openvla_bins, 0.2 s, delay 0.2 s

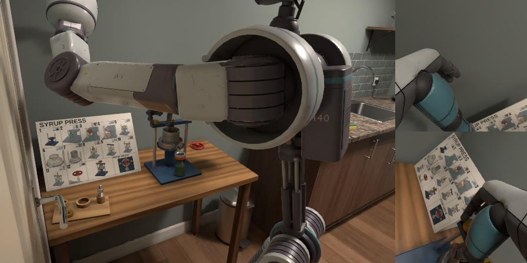R -176 -46 1229, -8 92 38, -97 -16 16, 32, tips 21 23 153, 22 96 154, 9 54 93. L -472 -375 1069, -8 93 36, 56 35 -75, 119, tips 21 14 152, 30 -130 154, 6 -130 154. Base. Camera 705, 8 -93 -37

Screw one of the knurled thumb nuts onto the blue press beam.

128 128 128 128 128 128 67 128 128 128 128 126 128 128 128 128 128 128 128 128 128 128 255 128 128 128 128 128 128 128 128 128 128 128 128
